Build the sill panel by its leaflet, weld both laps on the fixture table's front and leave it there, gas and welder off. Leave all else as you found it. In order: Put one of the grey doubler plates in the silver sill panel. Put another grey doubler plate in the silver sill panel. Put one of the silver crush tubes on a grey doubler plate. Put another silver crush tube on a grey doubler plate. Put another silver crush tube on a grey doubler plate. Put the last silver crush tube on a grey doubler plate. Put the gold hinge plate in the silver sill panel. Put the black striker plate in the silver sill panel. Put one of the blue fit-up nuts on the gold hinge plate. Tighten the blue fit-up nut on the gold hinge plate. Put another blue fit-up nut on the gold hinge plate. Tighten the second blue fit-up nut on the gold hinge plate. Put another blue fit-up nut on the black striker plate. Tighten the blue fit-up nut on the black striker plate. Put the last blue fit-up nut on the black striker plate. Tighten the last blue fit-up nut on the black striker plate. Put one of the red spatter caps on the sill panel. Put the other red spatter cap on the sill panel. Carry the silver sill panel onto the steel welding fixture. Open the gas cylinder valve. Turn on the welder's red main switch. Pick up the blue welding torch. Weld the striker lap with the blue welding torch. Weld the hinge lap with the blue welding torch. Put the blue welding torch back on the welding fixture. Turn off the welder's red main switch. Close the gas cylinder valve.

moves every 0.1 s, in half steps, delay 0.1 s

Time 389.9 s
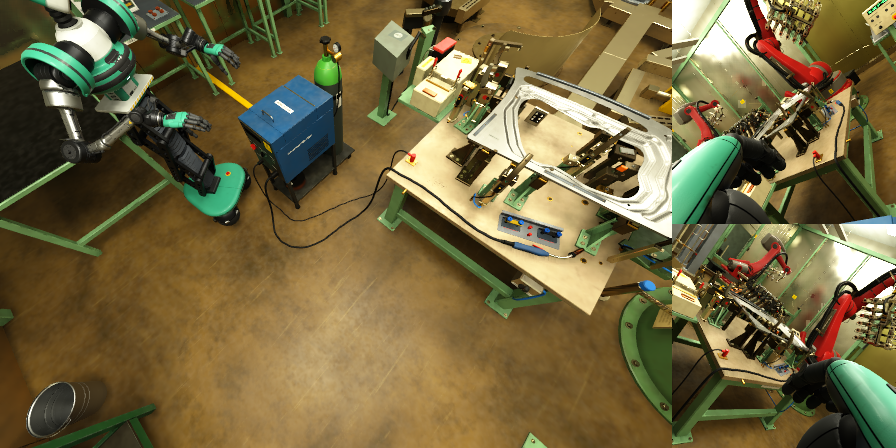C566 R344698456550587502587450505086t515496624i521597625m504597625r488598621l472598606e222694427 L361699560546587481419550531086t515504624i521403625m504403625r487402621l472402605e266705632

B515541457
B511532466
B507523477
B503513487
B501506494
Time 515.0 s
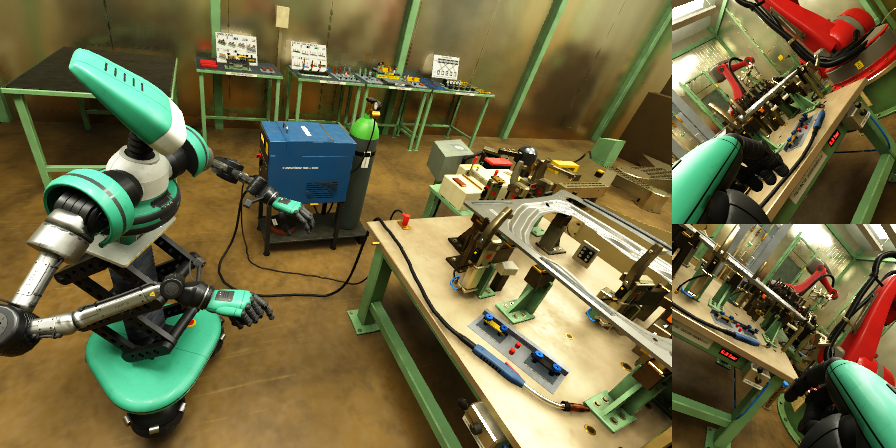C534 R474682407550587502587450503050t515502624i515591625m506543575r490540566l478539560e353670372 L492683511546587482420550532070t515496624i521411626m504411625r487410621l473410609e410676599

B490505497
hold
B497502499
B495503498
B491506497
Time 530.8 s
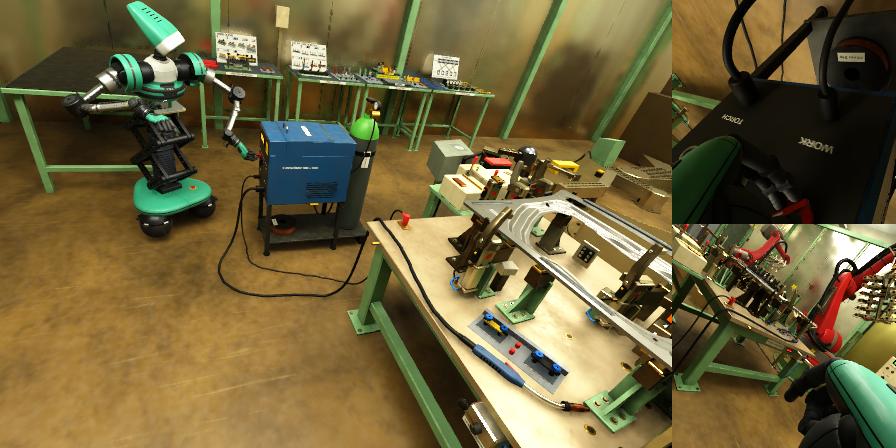C534 R315683681546587480580450466050t515502624i515591625m506543575r490540566l478539560e190670702 L399745798583524550475436573007t515463625i524441626m506440626r490460566l478461560e354670861

Lt501487495i498508497m500509496r500500497l501500497
Lt502484494i498510497m499511496
Lm499510496r500500497l501500497
Lt502484494i499508497r500500497
Lr500500497l500500498
Lr500500497l500500498
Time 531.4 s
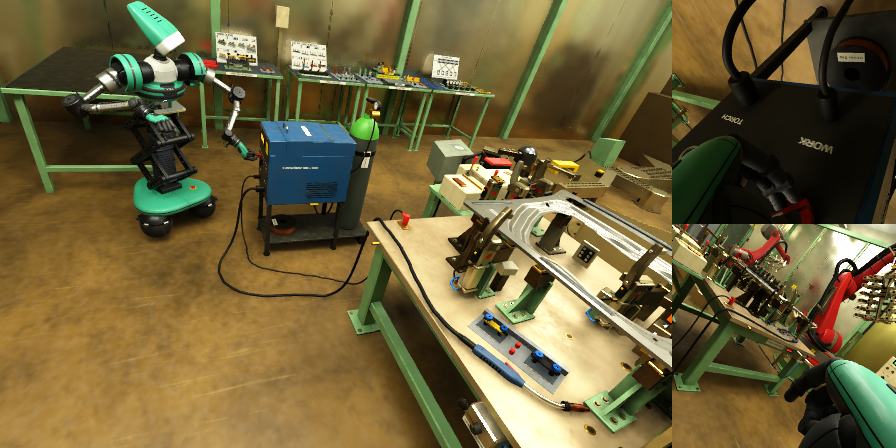C534 R315683681546587480580450466050t515502624i515591625m506543575r490540566l478539560e190670702 L399745798583524550475436573005t515462624i524442625m506442626r490460561l479461555e354670861

hold
L500498500499500498500r500499497l500499498
L498498501491500497500
L499498503481500493500
L499498503472500490500r500499498l500499498
L499498503465500487500
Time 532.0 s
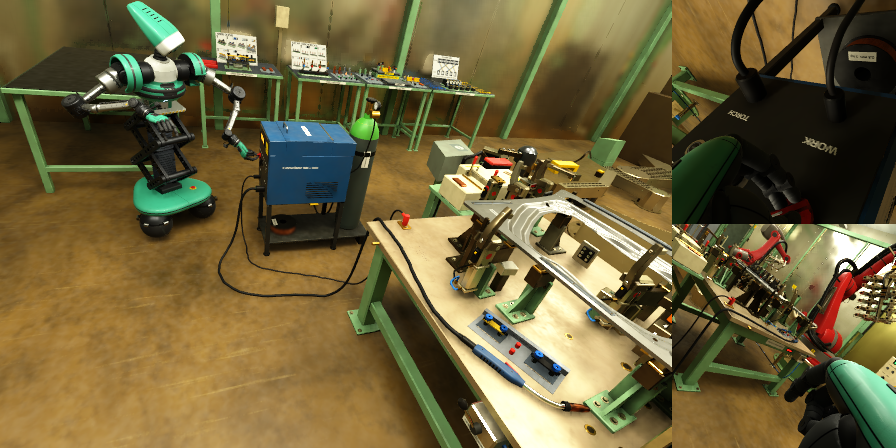C534 R315683681546587480580450466050t515502624i515591625m506543575r490540566l478539560e190670702 L399745798584526548474443578005t515462624i524443625m506441626r490459558l479459553e353670862

L499498503464500485500
L498498501464500485500m499511495r499498499
L499498503465500487500e493500519
L499496503463500488500
L499496503465500487500
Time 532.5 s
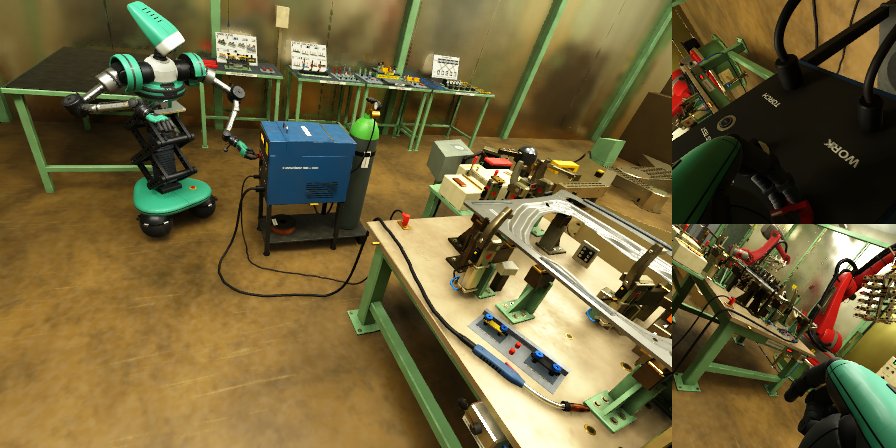C534 R315683681546587480580450466050t515502624i515591625m506543575r490540566l478539560e190670702 L399746798587530539469472591005t514462624i524443625m506441626r490457556l478459551e351671868

L499498503464500485500
L499498503464500485500
L499498503464500485500
L499498503465500487500
L499498503465500487500
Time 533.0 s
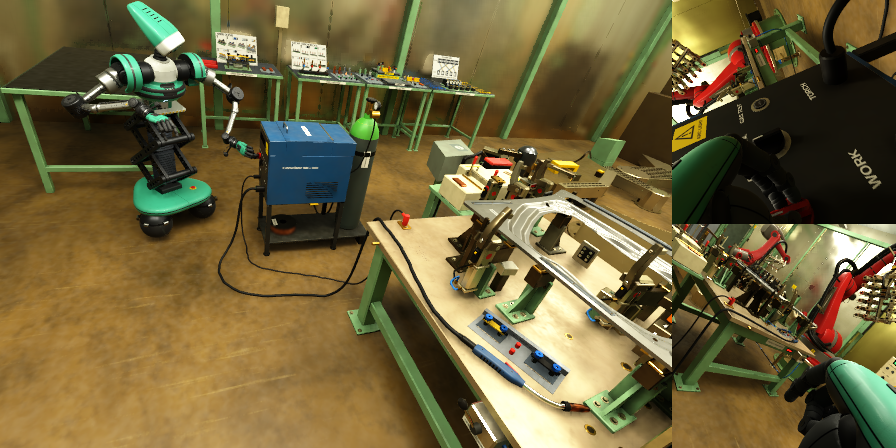C534 R315683681546587480580450466050t515502624i515591625m506543575r490540566l478539560e190670702 L399746798590531529468506594005t515462624i524443625m506441626r490457556l478459551e348673871

L499498503465500487500
L499498503464500485500
L498498504464500485500
L498498504465500487500e493518486
L499498503465500487500
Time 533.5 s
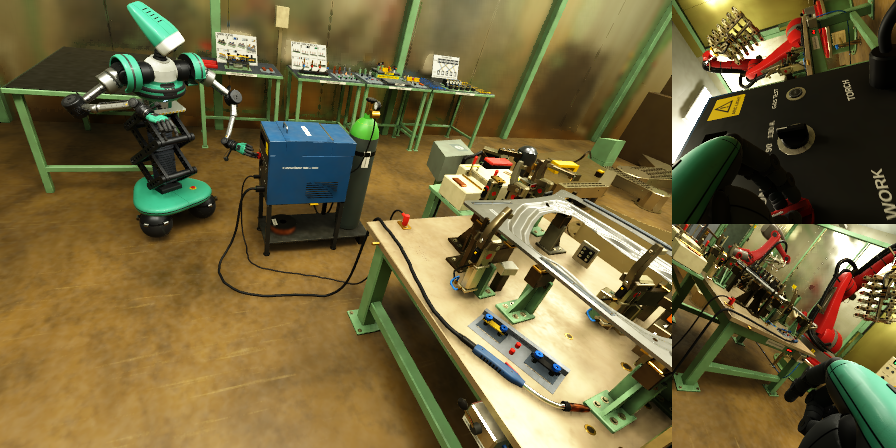C534 R315683681546587480580450466050t515502624i515591625m506543575r490540566l478539560e190670702 L399746798594529519470538588005t515462624i524443625m506442626r490457556l478459551e345678870

L499498503463500488500
L498500504463500488500
L498500504465498487500
L499500503468498488500
L499500503475498490500t500488496i499506499m500507497
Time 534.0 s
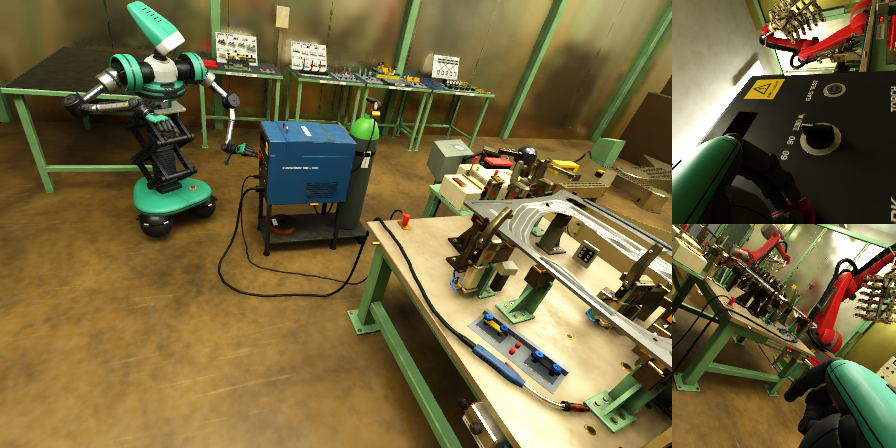C534 R315683681546587480580450466050t515502624i515591625m506543575r490540566l478539560e190670702 L399746798597523511476566571005t516462624i524443625m506442626r490457556l478459551e342683866

L499498503484500494500t501496499i500501500m500503499
Lt501500500i500499500m500501500
L499498503t501501500i500497500m499500500
Lt500501500i500497500m499499499
Lt500502500i500497500m500498499
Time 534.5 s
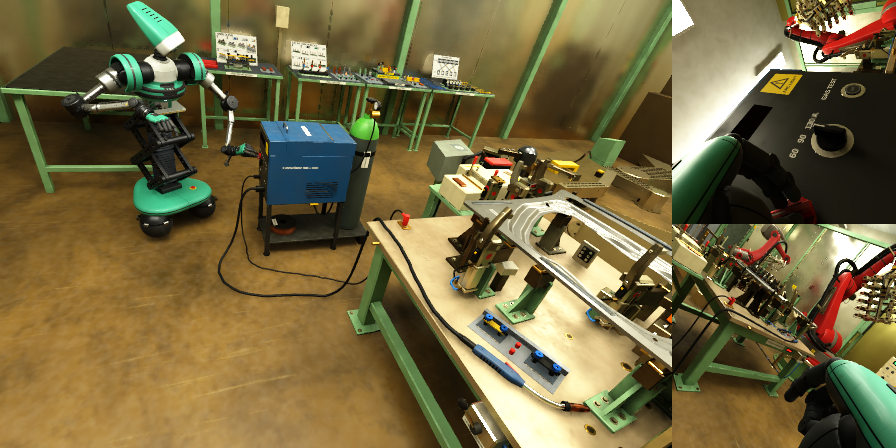C534 R315683681546587480580450466050t515502624i515591625m506543575r490540566l478539560e190670702 L399745799597521509478573564009t516465625i524441625m506440627r490457556l478459551e341686863

Lt500506500i500494500m500495499r500501501l500501501
Lt499506499m500494499r500501502l501502503
Lt499505500m500496500r500502506l501502505
Lm500499500r500501504
hold
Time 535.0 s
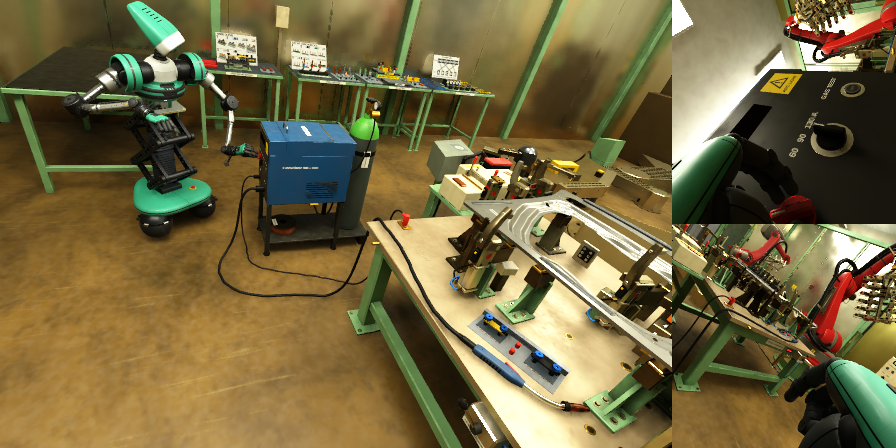C534 R315683681546587480580450466050t515502624i515591625m506543575r490540566l478539560e190670702 L399745799597521509478573564022t515471624i524435625m506434625r490459560l479461555e341686863

Lr500500502l500500502
hold
Lr500500502l500500502
Lr500500502
Lr500500502l501500502
L491498497503498501500r500500502
L475494490506498501500
L456490484509500503500r500501501
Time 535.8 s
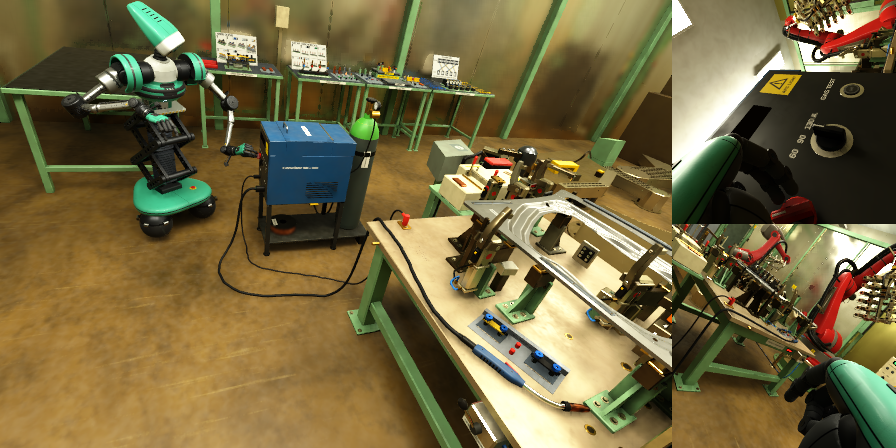C534 R315683681546587480580450466050t515502624i515591625m506543575r490540566l478539560e190670702 L398745798597521510477572565022t515472625i524435625m506434625r490459565l479461559e341686863

L443486480512500504500
L442486478512500504500
L449488481511500505500e504496502
L463490488508500502500
L482494495
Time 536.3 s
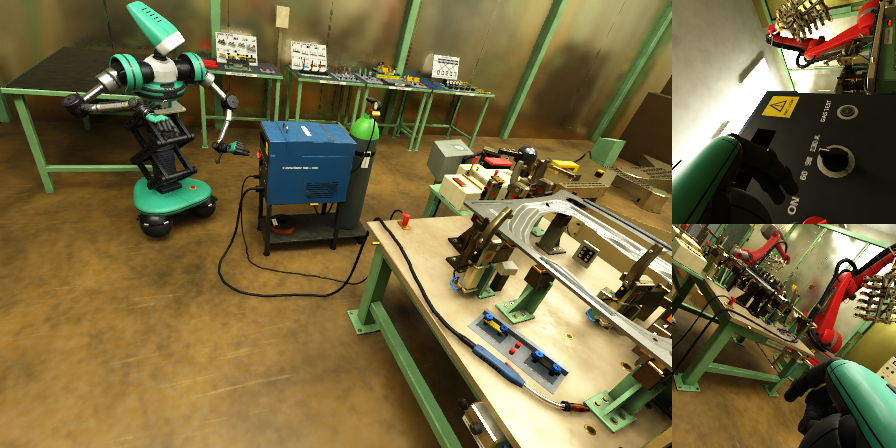C534 R315683681546587480580450466050t515502624i515591625m506543575r490540566l478539560e190670702 L385742794596524512475565572022t515472625i524435625m506434625r490460566l479461560e340685865

hold
L500500500
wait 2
L502500499499498503500
L509498499499494510500
L515496497498488518500
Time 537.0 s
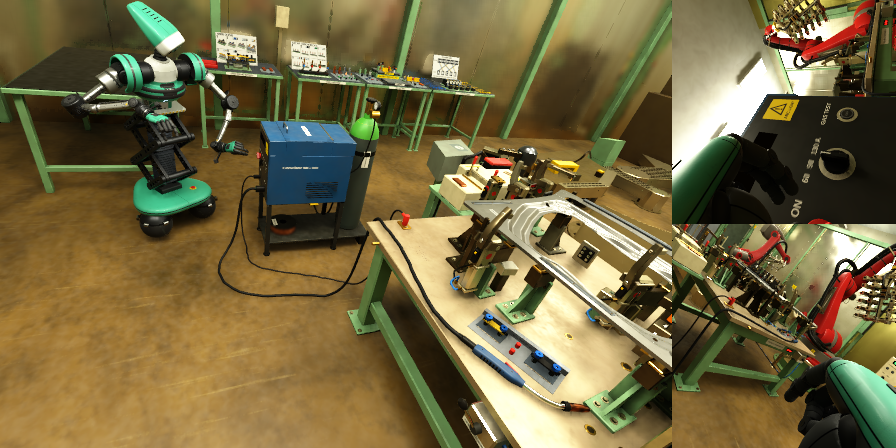C534 R315683681546587480580450466050t515502624i515591625m506543575r490540566l478539560e190670702 L384742793596524513474564572022t515472625i524435625m506434625r490460566l479461560e341685865

L522492497496482527500e499496513
L524488493494480535500e495496518
L526482488493480543500e496494519
L522472478487484549500e499490520
L516458470482490553500e501490523
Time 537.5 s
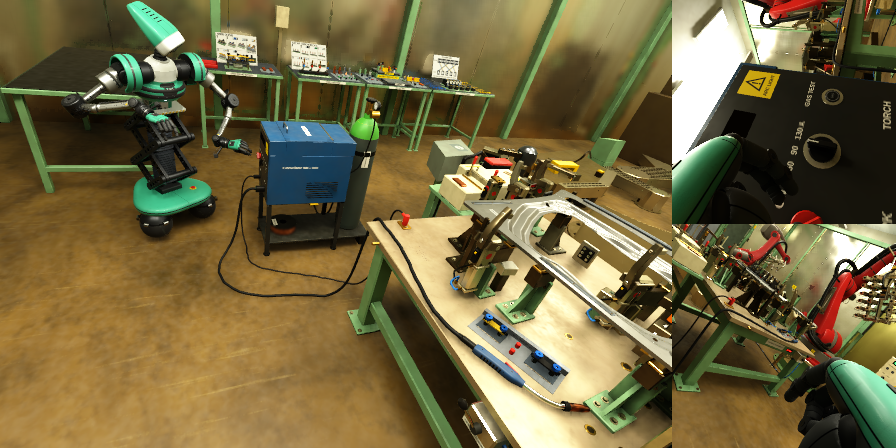C534 R315682681546587480580450466050t515502624i515591625m506543575r490540566l478539560e190670702 L389740792582551526446555563022t515472625i524435625m506434625r490460566l479461560e340684868

L508440458478498553500e500488526
L500420450472508552500e500486526
L490398442468516545500e499482527
L481382443465524538500e499482527
L474368443464530529500e499482527
